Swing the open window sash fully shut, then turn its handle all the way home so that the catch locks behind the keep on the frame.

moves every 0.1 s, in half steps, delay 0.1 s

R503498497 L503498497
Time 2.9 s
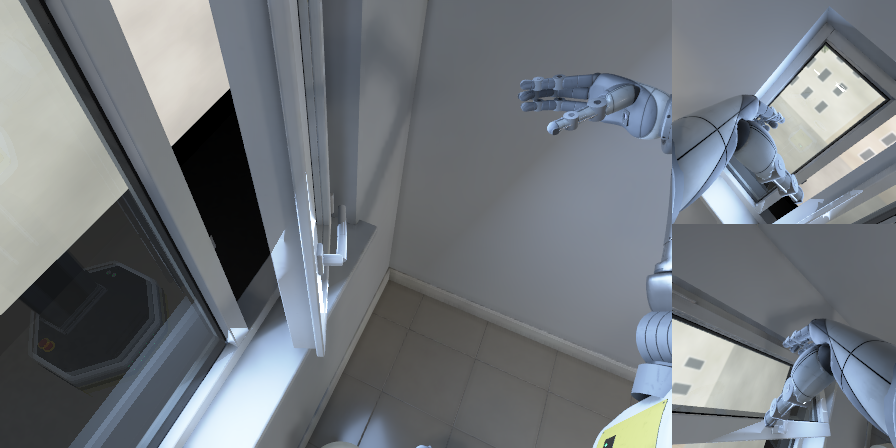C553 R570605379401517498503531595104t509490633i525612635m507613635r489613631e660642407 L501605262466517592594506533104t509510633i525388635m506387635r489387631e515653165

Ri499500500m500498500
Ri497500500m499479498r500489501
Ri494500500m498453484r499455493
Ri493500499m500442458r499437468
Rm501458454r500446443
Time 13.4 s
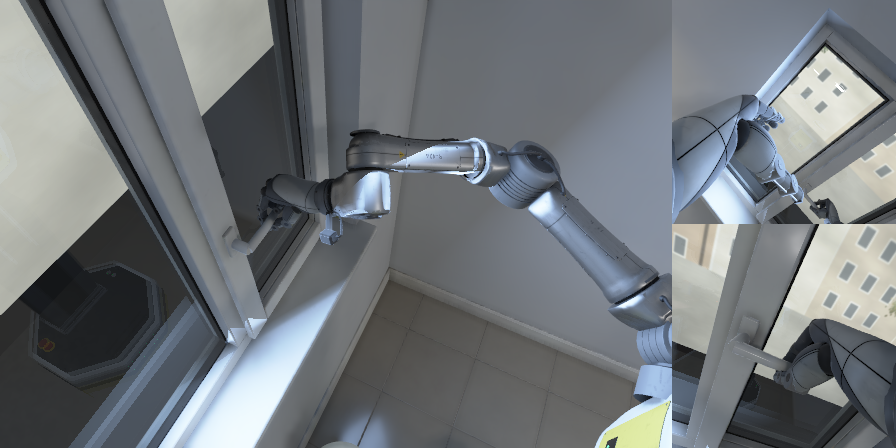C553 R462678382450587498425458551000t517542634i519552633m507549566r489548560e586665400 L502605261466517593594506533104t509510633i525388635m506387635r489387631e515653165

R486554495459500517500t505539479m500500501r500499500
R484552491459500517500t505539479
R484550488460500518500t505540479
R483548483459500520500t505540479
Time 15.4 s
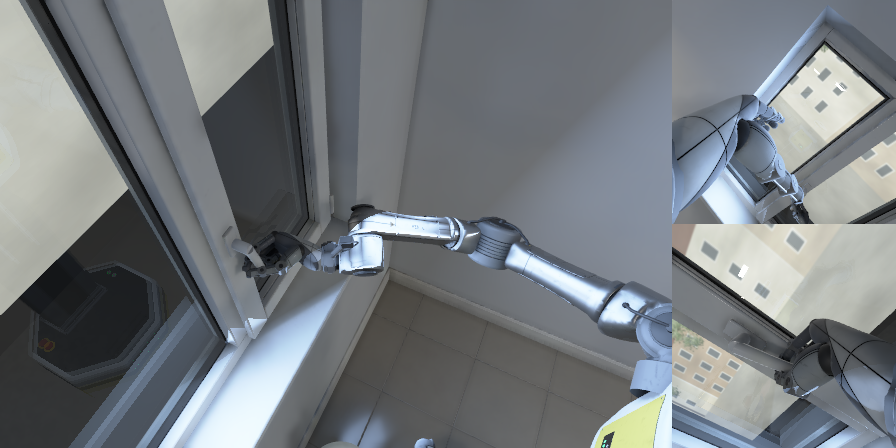C553 R453692364421494438438503579000t518544631i522554632m507549566r489547560e586722394 L502605264466518592594506533104t509510633i525388635m506387635r489387631e515653164

R484492454474500514500t500500499i498504502
R486490456478500513500t500498500i498505502
R487488457481500510500t499497501i498505502m500499502r500499501
R486486458484500510500t502512496i501488495m500499504r500498503
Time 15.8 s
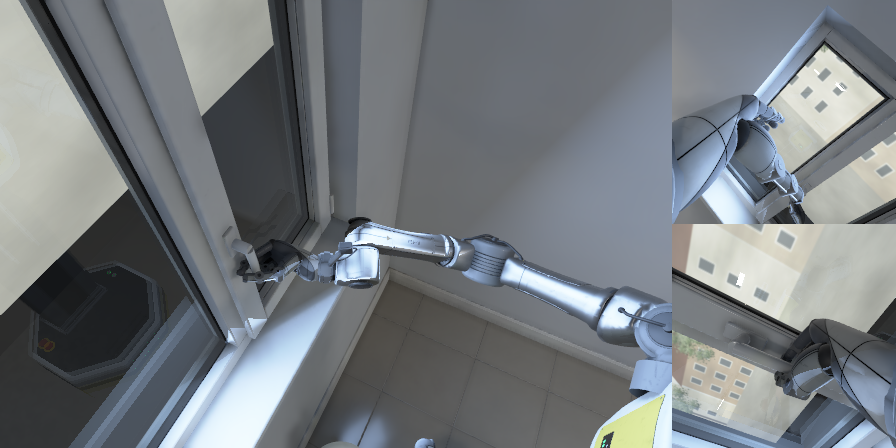C553 R451692361422481440438509578000t517542631i520560634m507549566r489547560e584730388 L502605264466518592594506533104t509510633i525388635m506387635r489387631e515653164

R488486460485502508500t506527488i505473485
R489486461489500506500t507533484i506468481m500499503r500499502
Rt505525489i504478488m500501499r500500499
Rt504517493i504487494m500501497r500501498
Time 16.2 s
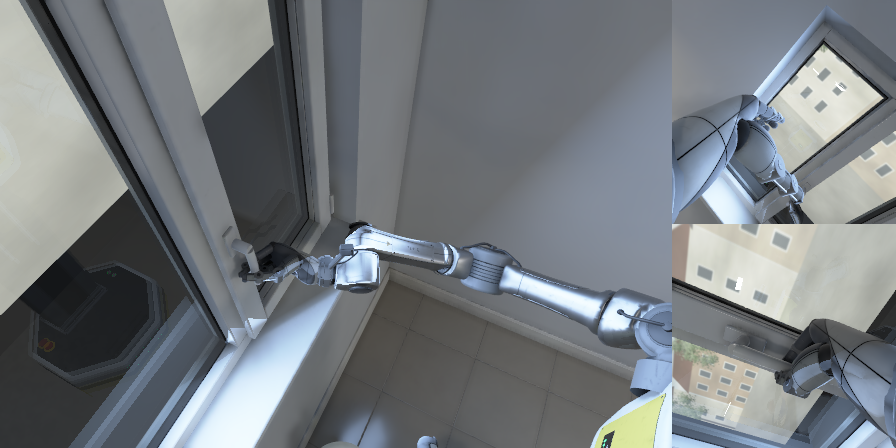C553 R452691361422478441438511578000t518544631i519554632m507549568r489547561e584733386 L502605264466518592594506533104t509510633i525388635m506387635r489387631e515653164

R486488461493500505500t502509496i502495498r500501498
Rt502508496i500495498r500500498
Rt501507497i494499499m500500501r500499498
Rt500502499i497502501r500499499
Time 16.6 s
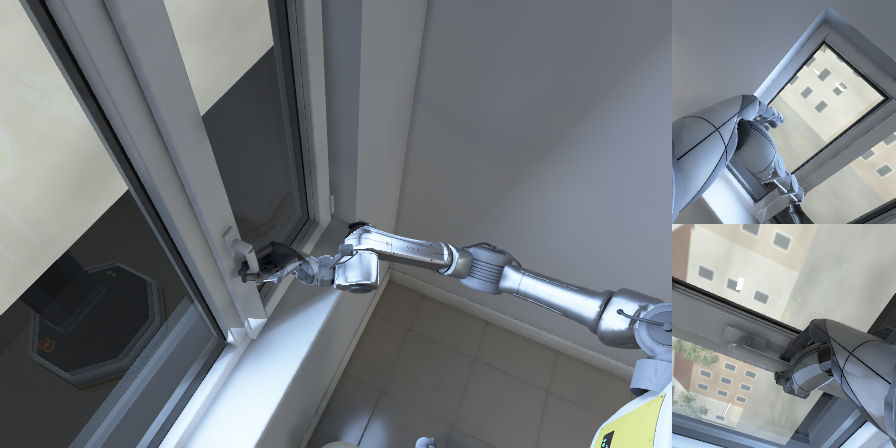C553 R451691361422478441438510578000t518543631i521555633m507550566r489548560e584733386 L502605264466518592594506533104t509510633i525388635m506387635r489387631e516653164

R488486460t500501500i498503501m500499501
Rt500502499i499501500m500499501r500499500
R489486461495500503500t502509497i502494497m500499502r500499502
R494488468505500497500t505522489i505480489m500499503r500498502
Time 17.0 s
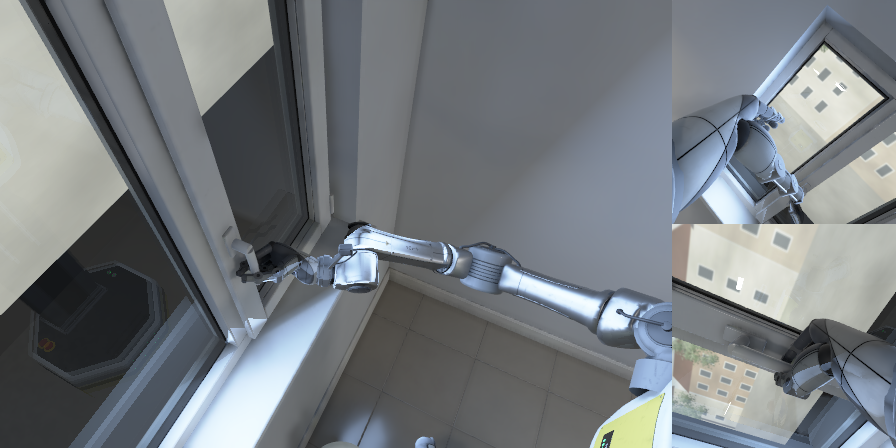C553 R451692361422478441438510578000t518543631i520556633m507549567r489547560e584732386 L502605264466518592594506533104t509510633i525388635m506387635r489387631e516653164

R498490475518500492500t504522489i504477486m500500502
R502492486522500490500t502510494i503492495m500500503r501498503
R507492493522500490500t497483502i500518504m500498506r501496505
R511494499516500490500t494467503i498534505m500498508r501497508 L504498496
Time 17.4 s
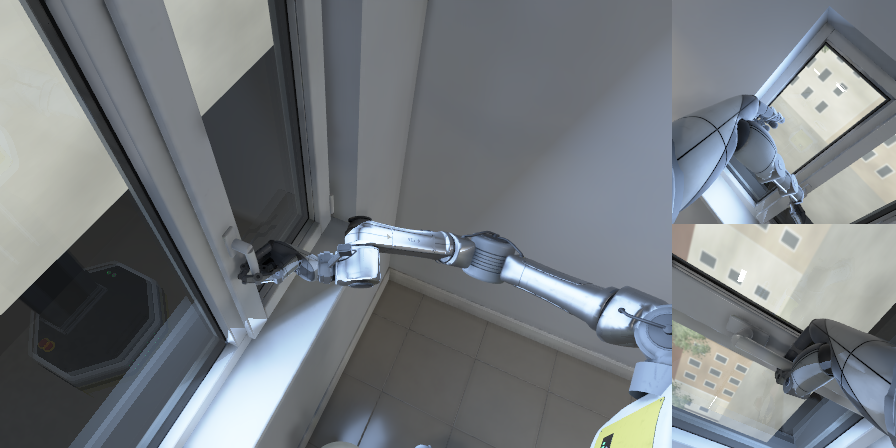C553 R451692360422491439438503578000t518545629i520556632m507550568r489545562e585727391 L501605262466517592594505534104t509510633i525388635m506387635r489387631e516653164

R513496506512500492500i498533505m500498512r500498507 L504498498
R513498509i498518501m500499510r500501505
R512500513504502498500t499495500i498510499m500499507 L502500504
R512502513t500501501m500500502
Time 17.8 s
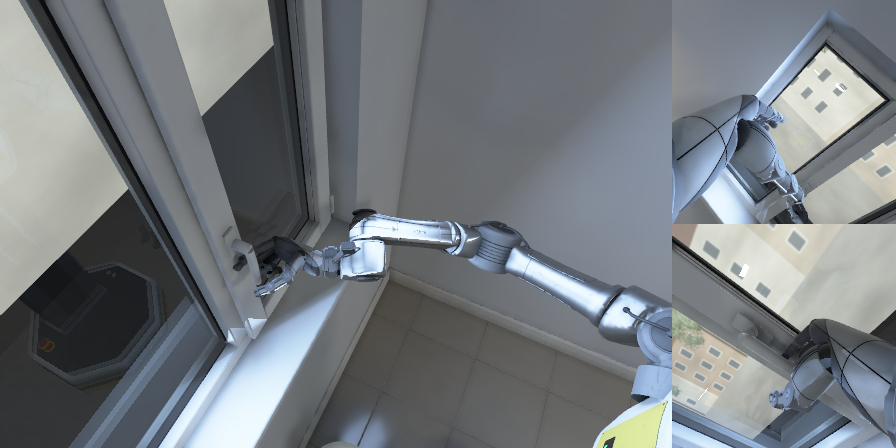C553 R454692361421500439439499579035t513513633i518582637m507547581r490543571e588721396 L501605262466517593594505533104t509510633i525388635m506387635r489387631e515653165

R516500515i498506499m500500499
R525500517t500503501i498505499
R534498522501498499500
R545496524504498498500t500502500i499500499
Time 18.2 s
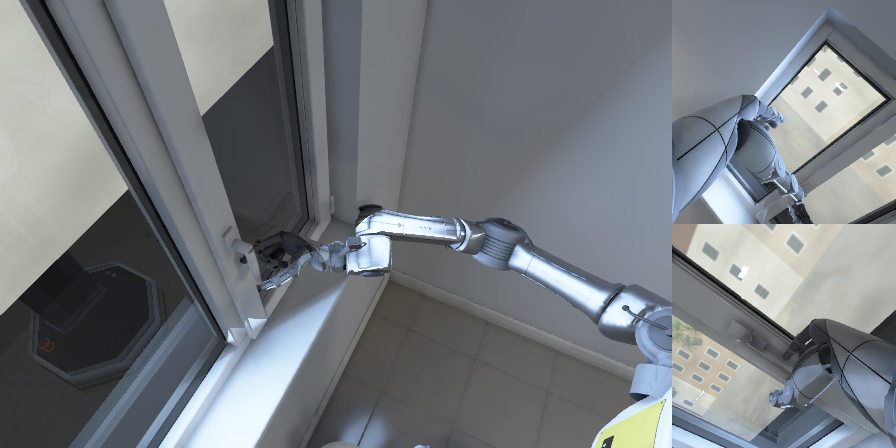C553 R457692365421500439439499579035t513515634i515587635m507547580r490544571e591721398 L501605262466517593594505533104t509510633i525388635m506387635r489387631e515653165

R558494527505500497500t500496500i501503500
R577492525510500495500t499493500i501506501
R591488521512498495500t499496500i501503501
R599484512514498493500t499496500i500503500
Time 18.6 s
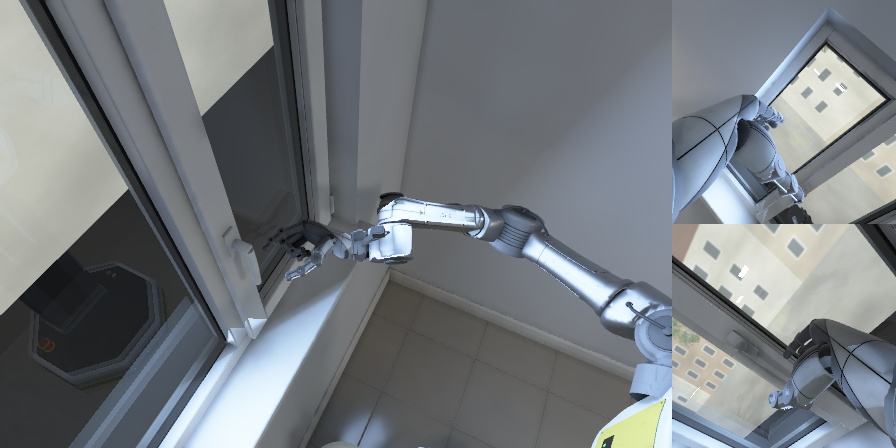C553 R470691370421506439439497579041t512512634i516591636m507547580r490544571e601719405 L501605262466517593594505533104t509510633i525388635m506387635r489387631e515653165

R595482504515498492500t499497500i500502500
R579482498515498492500t499494500i500506500
R559486496512498492500t498492500i500508500
R531492495t498490500i500510500
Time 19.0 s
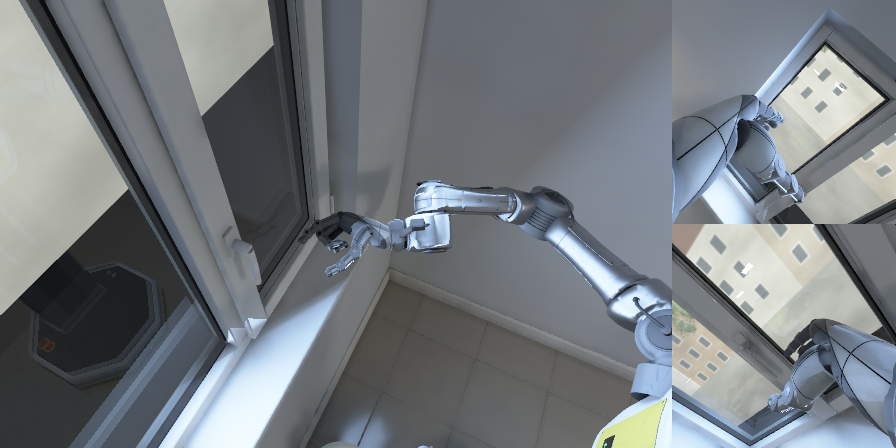C553 R489688372422517440438492578050t511505634i516597636m507547580r490544571e619711414 L501605262466517593594506533104t509510633i525388635m506387635r489387631e515653165

R511496496
hold
hold
hold
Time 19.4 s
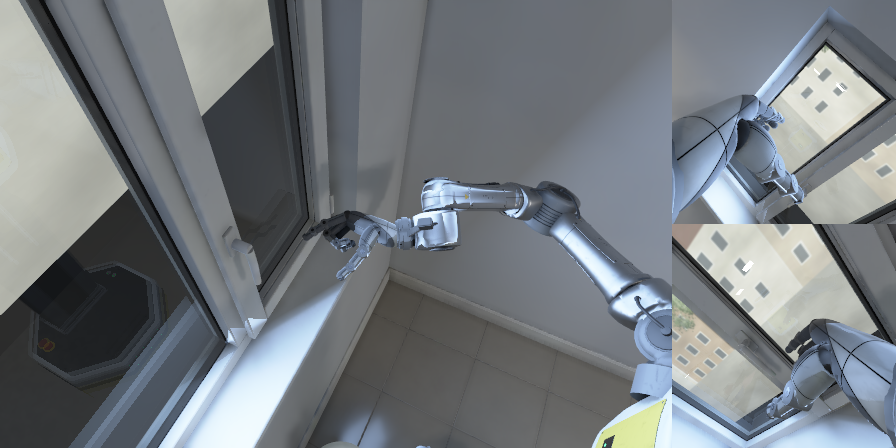C553 R490688371422518440438492578061t510498634i516604636m507547580r490544571e620710415 L501605262466517592594505533104t509510633i525388635m506387635r489387631e515653165

hold
hold
hold
hold
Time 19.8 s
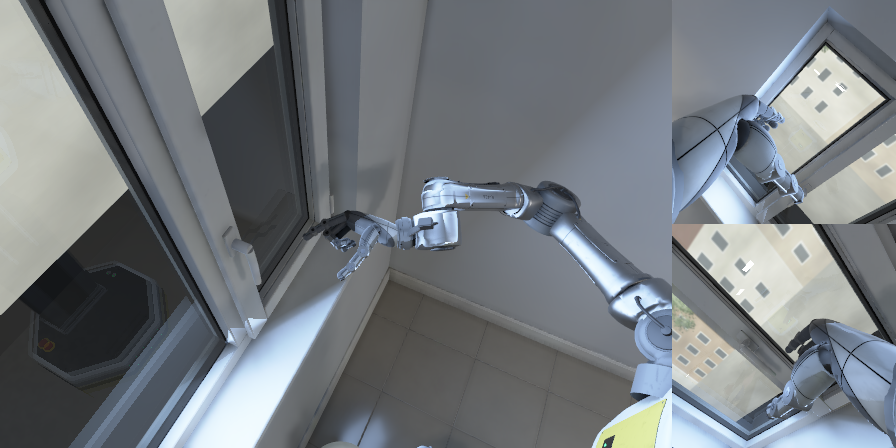C553 R491688371422518440438492578061t510498634i516604636m507547580r490544571e621710415 L501605262466517592594506533104t509510633i525388635m506387635r489387631e515653165

hold
hold
R504498498
hold
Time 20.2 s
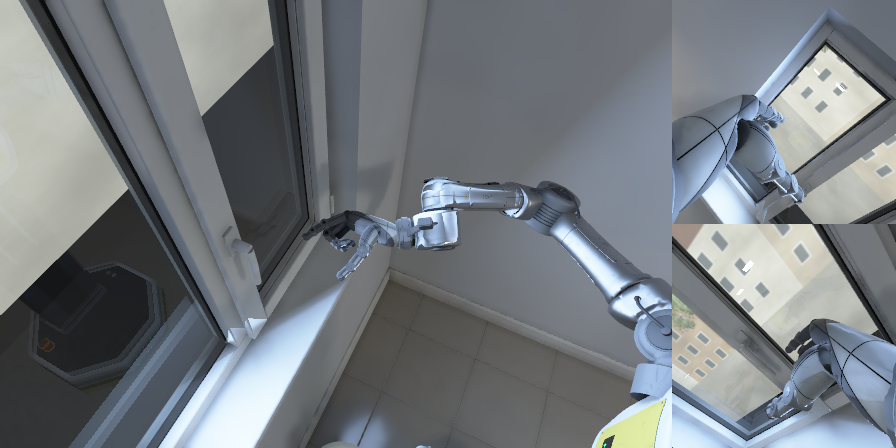C553 R491688371422518440438492578061t510498634i516604636m507547580r490544571e621710415 L501605262466517592594505533104t509510633i525388635m506387635r489387631e515653165

hold
hold
hold
hold
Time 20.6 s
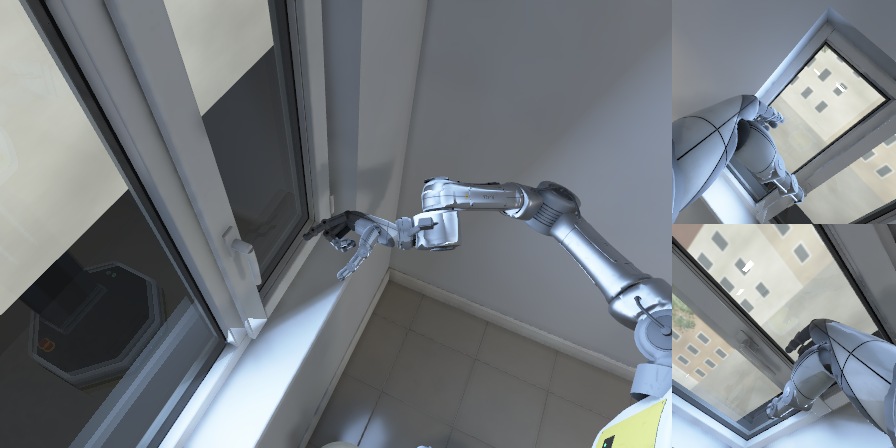C553 R491688371422518440438492578061t510498634i516604636m507547580r490544571e621710415 L501605262466517592594505533104t509510633i525388635m506387635r489387631e515653165

done
